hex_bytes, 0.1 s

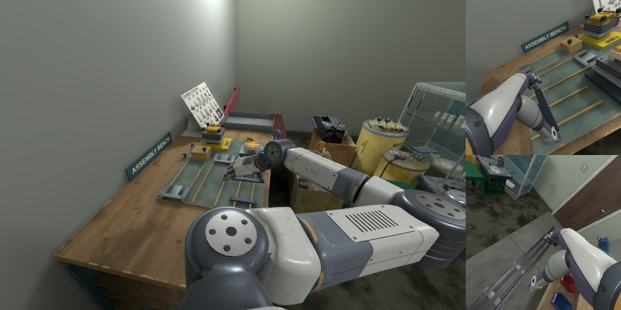R 570 281 -19, 0 100 0, 99 0 12, 96, tips 15 -12 123, 21 106 124, 4 106 125, -13 107 122, -28 104 102. L 44 452 578, 2 95 31, 96 7 -28, 96, tips 16 21 119, 21 -112 121, 3 -98 124, -13 -113 118, -28 -110 98. Base. Head 83 31. Camera 556, 0 52 85, 100 0 0

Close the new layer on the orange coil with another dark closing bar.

8008008008008008000008008008008008008008008008008008008008008008008837EC71180080080001E800800800800800800800800800800800800800800800800800800800800
